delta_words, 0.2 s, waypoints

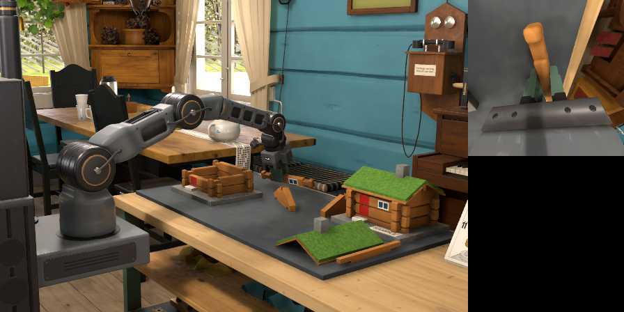R 152 436 1936, 20 95 24, 60 -31 73, 17. Base. Camera 487, 0 19 98, 100 0 0

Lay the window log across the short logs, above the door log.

R left 70 up 60 near 20 tipnear 4 cw 4 tipleft 3 close 17 B500500500
